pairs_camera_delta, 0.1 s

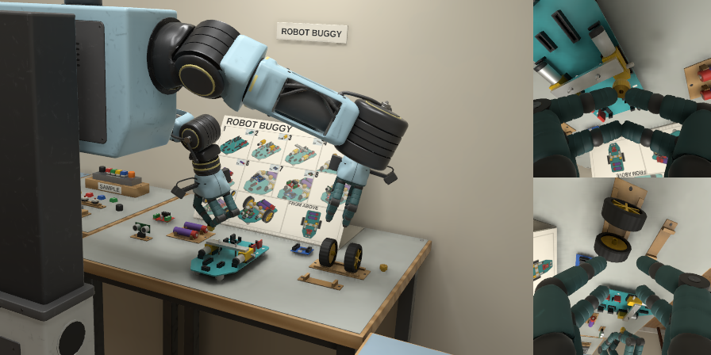R 155 80 1307, -28 92 27, -12 25 -96, 30, tips 19 -23 130, 19 23 131, -19 23 131, -19 -23 131. L -107 107 1361, 15 91 38, -57 -24 79, 6, tips 19 10 109, 19 -12 110, -19 -6 107, -19 6 107. Base. Camera 534, 4 -97 -25

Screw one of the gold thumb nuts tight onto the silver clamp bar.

R: position x=+0 y=+0 z=+0 grip=+1 thumb thumb_x=+0 thumb_y=+0 thumb_z=+0 index index_x=+0 index_y=+1 index_z=+0 ring ring_x=+0 ring_y=+0 ring_z=+0 | L: position x=+22 y=+13 z=-15 rotation rx=+0.3 ry=-4.2 rz=-1.5 grip=-6 thumb thumb_x=+0 thumb_y=-4 thumb_z=-3 index index_x=+0 index_y=+8 index_z=-5 middle middle_x=+0 middle_y=+3 middle_z=-2 ring ring_x=+0 ring_y=-3 ring_z=-2 | base forward=+0 left=+0 turn_left=+0.0
